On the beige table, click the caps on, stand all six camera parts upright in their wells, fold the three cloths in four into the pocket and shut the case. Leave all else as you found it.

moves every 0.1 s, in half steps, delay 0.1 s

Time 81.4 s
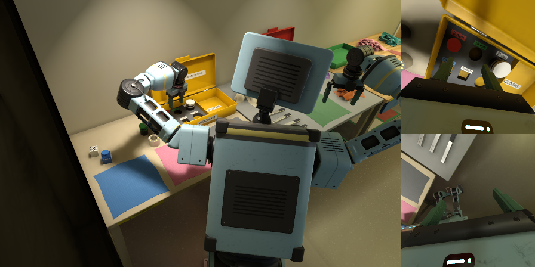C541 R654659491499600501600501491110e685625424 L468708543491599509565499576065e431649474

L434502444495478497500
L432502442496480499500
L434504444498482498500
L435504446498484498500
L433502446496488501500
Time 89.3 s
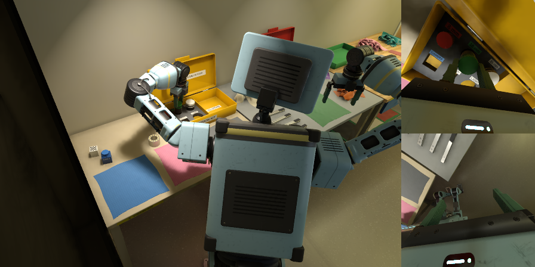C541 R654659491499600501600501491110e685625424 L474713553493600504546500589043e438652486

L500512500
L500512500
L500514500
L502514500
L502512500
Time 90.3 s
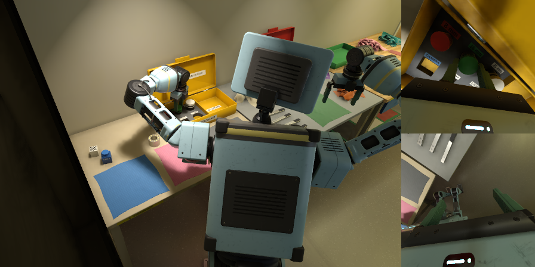C541 R654659491500600501600501491110e685625424 L474719553492600504546500589043e437654487

hold
L500502500500500500514
L500502500500500500509
L500500500
hold
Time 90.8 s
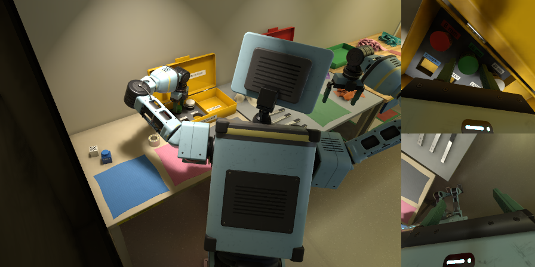C541 R654659491499600501600501491110e685625424 L474720553492600504546500589052e437654487

hold
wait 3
L500494500
L500488500e498502498
L500478500e497500496
L500468500
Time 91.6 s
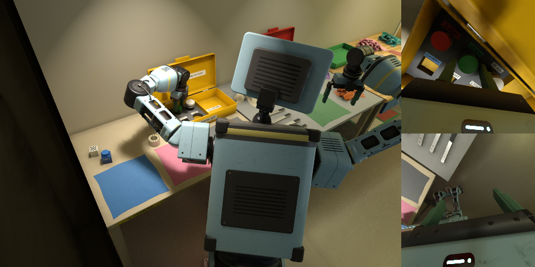C541 R654659491499600501600501491110e685625424 L474718553492600504546500589052e437654486

L500464500
L502472498
L502484500
L500494500
hold
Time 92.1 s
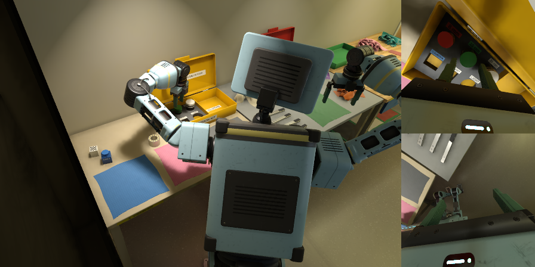C541 R654658491499600501600501491110e685625424 L474711553492600504546500589052e438651486

hold
L500500500
Le506486499
Le514468496
Le517460493
Le519460493
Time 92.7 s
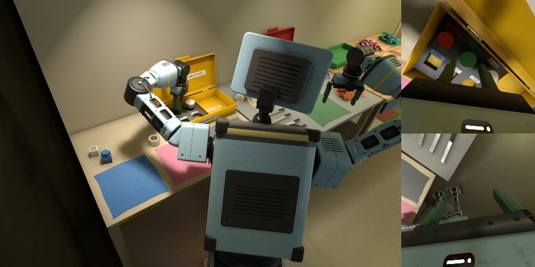C541 R654659491500600501600501491110e685625424 L474711553492600504546500589052e440646485

Le521458493
Le525458494
Le528458496
L498500500e530460495
L498498500e530462495
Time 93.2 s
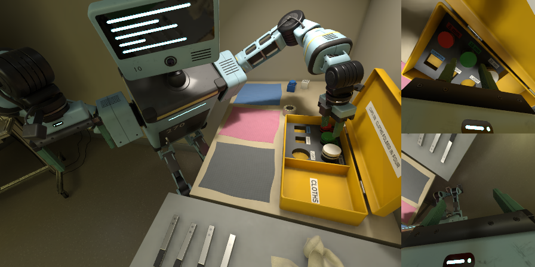C539 R414580334501600500413501450110e350546371 L596632385509600501512500401052e580556458

Le482476491
hold
hold
L502498505
L500496513500500500505e508508520
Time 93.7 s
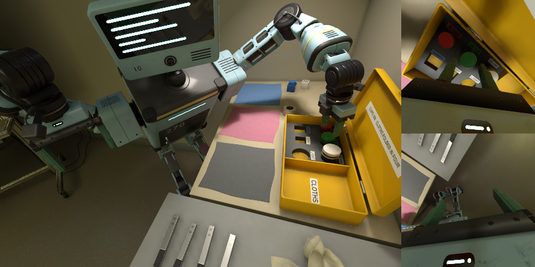C539 R414580334501600500413501450110e350546371 L597632385508600501512500401052e577553457

L501494525500498500500e516518536
L502492537e519520549
L504490553499494502500e514516560
L504490566499490502500
L503494577499486502500
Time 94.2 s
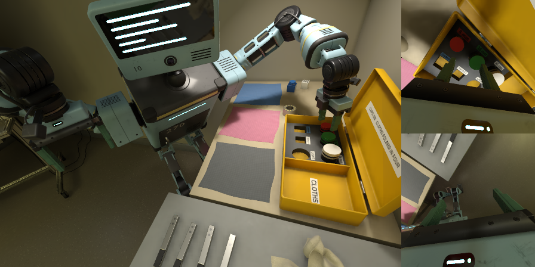C539 R414580334501600500413501450110e350546371 L597630396508600501516500401057e581557471

L503496581500482504504
L502500588500480504500
L500502589500478504506
L500504578500480504500
L501504567500484504500e504566571
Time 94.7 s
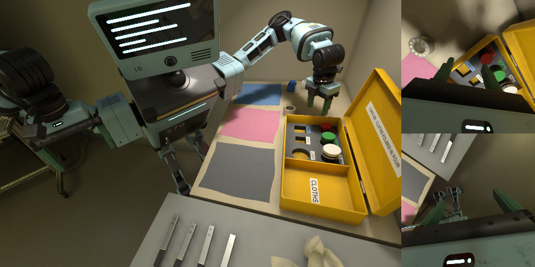C539 R414580334501600500413501450110e350546371 L598629418504600500533499405064e581568496

L499502562501484503500e501566563
L500502560501484503500e488536554
L502502561501486503500e473504551
L503502563501484503500e461478550
L505502573501482503500
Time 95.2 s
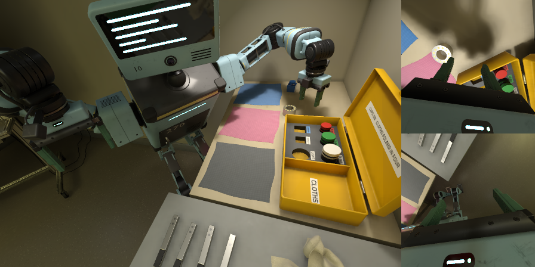C539 R414580334501600500413501450110e350546371 L598630435502600500546499411064e576575511

L509502584501482503500
L512502590499480502500
L512504590499480502500
L514504587500482500500
L516504587500484500500
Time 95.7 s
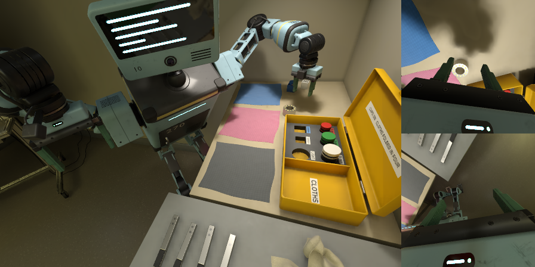C539 R414580334501600500413501450110e350546371 L600631458500600499561500421064e559566525

L516502587502484501500
L516502587502482501500
L517504586501482498500
L517504586501482498500
L515506585500484500500
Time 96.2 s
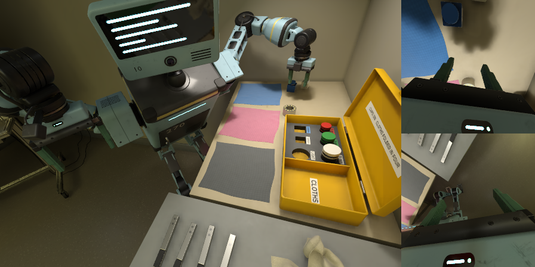C539 R414580334501600500413501450110e350546371 L605632482500600500573500432064e546564532

L513506579500486500500e473508518
L511508565502488501500
L509512551502490501500
L508512535500492500500
L505510522501494498500
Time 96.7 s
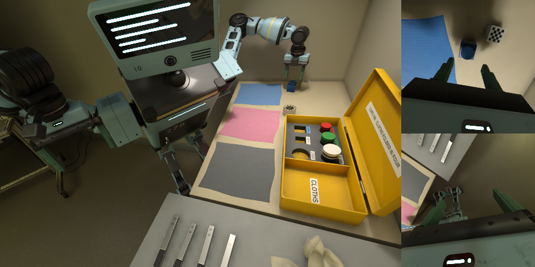C539 R414580334501600500413501450110e350546371 L608635500500600499581500441064e541565536

L502510510
L499508502
hold
hold
L500500500500500500503
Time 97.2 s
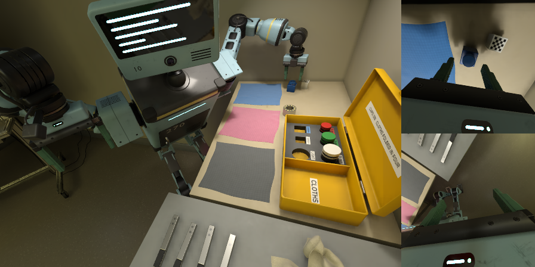C539 R414580334501600500413501450110e350546371 L608636502500600500582500442064e541565536

L500504500
L500508500500500500495
L501514498
L501520498500500500492
L500526500
L502528501
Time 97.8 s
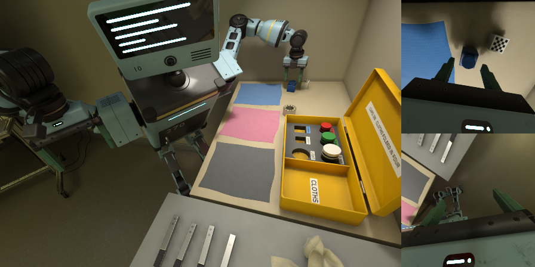C539 R414580334501600500413501450110e350546371 L609640502500600500582500442056e542566536

L502526501
L500524500
L500516500
L500510500
hold
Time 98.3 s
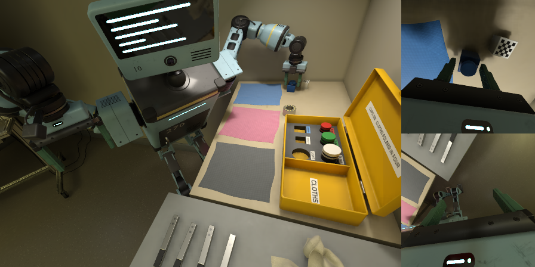C539 R414580334501600500413501450110e350546371 L609646502500600500582500442056e543568536

hold
L500500500500500500460
L500500500500500500460
L500500500500500500460
L500500500500500500490
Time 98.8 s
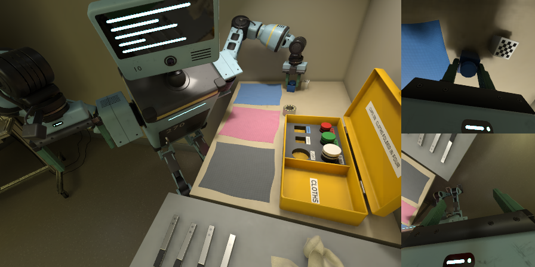C539 R414580334501600500413501450110e350546371 L609646502500600500582500442041e543568536

L500500500500500500490
L500500500500500500490
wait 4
L500494500
L500486500
L501474498
L500464496
L496456485e494494499
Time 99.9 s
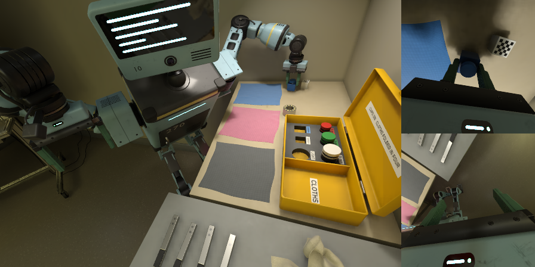C539 R414580334501600500413501450110e350546371 L609643502500600500582500442041e542566536

L491454472
L487456454
L484460437
L480464426
L478470421
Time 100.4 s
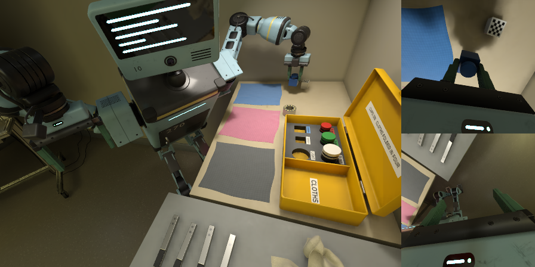C539 R414580334501600500413500450110e350546371 L606631490500600500582500443041e543562533

L477476418500496500500
L475482417499494502500
L476488415499492502500
L475494413500490500500
L475496413500490500500e542496467
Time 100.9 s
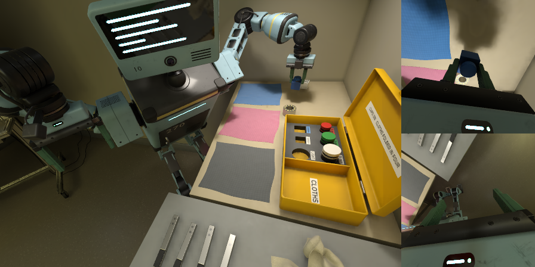C539 R414580334501600500413500450110e350546371 L599626467500600500585501447041e552558525

L474496415498490499500
L476496415498490499500
L476496415500490500500
L475496413499490502500
L475496413497490501500
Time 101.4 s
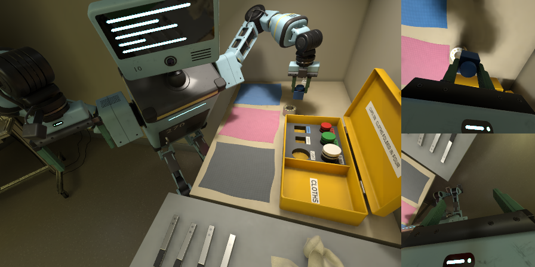C539 R414580334501600500413500450110e350546371 L592625443500600501590500456041e565557512

L476496415498490499500
L477496418498490499500
L478496421500492500500
L478496425
L480500435
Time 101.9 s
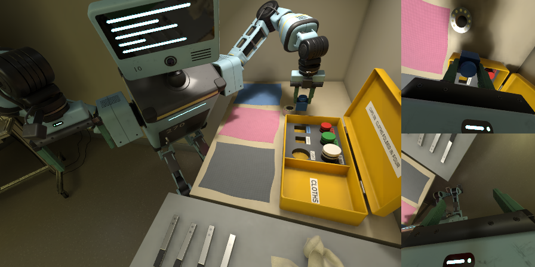C539 R414580334501600500413500450110e350546371 L585624420500600501593501463041e572551492

L484504446498500499500
L490512462
L492520474
L497528488
L500532496
